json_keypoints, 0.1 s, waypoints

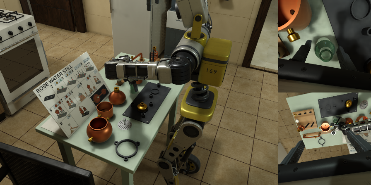R 304 -155 536, 0 0 -100, 0 100 0, 110. L 384 -63 43, -16 -20 -97, -78 63 0, 66. Base. Camera -114 1033 945, 30 -72 -62, -92 -39 0
{"right": {"points": [303.9, -155.3, 656.5, 303.9, -220.3, 536.5, 303.8, -90.3, 536.5]}, "left": {"points": [403.0, -39.5, 159.1, 350.1, -36.6, 43.2, 417.0, -90.3, 43.1]}, "base": [0.0, 0.0, 0.000]}

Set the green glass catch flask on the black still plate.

{"right": {"points": [303.7, -155.1, 656.8, 303.8, -220.1, 536.8, 303.6, -90.1, 536.8]}, "left": {"points": [402.9, -39.1, 159.2, 363.3, -46.9, 43.1, 404.5, -79.9, 43.3]}, "base": [-0.5, 0.1, 0.000]}
